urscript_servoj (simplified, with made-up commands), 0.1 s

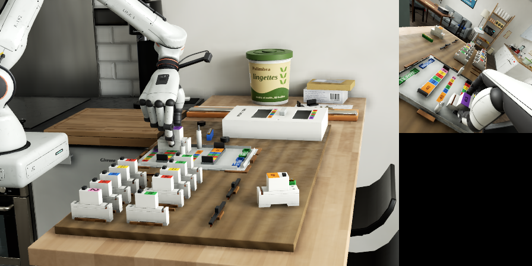R joints -35 23 107 -57 87 118, 516 164 62, 7 2 -100, -3 -100 -2, 15, tips 19 42 175, 21 92 178, 9 64 89, -14 61 80, -31 59 72. Torso joints 582. Base. Camera 1034 -1577 544, -24 94 -25, 97 24 -4
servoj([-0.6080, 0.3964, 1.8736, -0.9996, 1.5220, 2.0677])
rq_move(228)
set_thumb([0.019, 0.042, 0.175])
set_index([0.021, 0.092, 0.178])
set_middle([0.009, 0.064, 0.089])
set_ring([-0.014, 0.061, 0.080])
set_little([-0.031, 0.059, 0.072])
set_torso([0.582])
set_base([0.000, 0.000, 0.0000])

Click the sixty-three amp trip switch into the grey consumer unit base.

servoj([-0.6095, 0.3951, 1.8707, -1.0043, 1.5303, 2.0638])
rq_move(255)
set_thumb([0.024, 0.068, 0.167])
set_index([0.026, 0.064, 0.169])
set_ring([-0.014, 0.061, 0.079])
set_little([-0.030, 0.059, 0.073])
